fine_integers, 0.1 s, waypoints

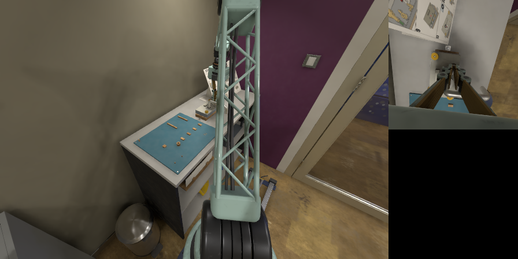R 493 -745 92, 1 0 -100, -100 2 -1, 6. Head -53 39. Camera 31 142 618, 46 -62 -63, -80 -60 0
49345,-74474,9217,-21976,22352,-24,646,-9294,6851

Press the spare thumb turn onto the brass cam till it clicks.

49325,-74471,9218,-22123,22350,-60,21,-9176,6744
